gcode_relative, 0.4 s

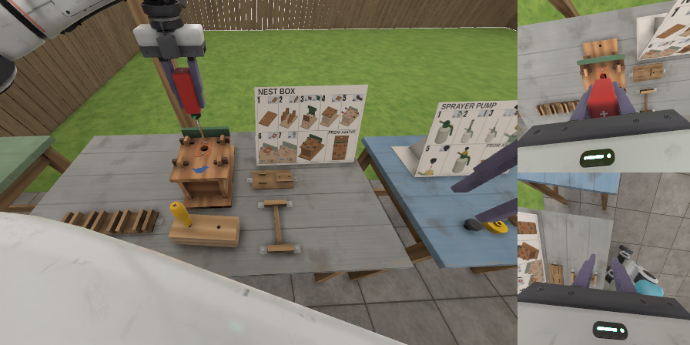R 369 -264 327, 0 0 -100, -95 -32 0, 40. L 520 333 307, 0 1 -100, 35 -94 -1, 42. Base. Head 17 52. Camera 143 22 564, 59 18 -79, 29 -96 0

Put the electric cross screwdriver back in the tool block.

T2 G91 G1 X-73.6 Y-46.1 Z-8.9 A-0.4 B0.0 C-2.3 S31.8
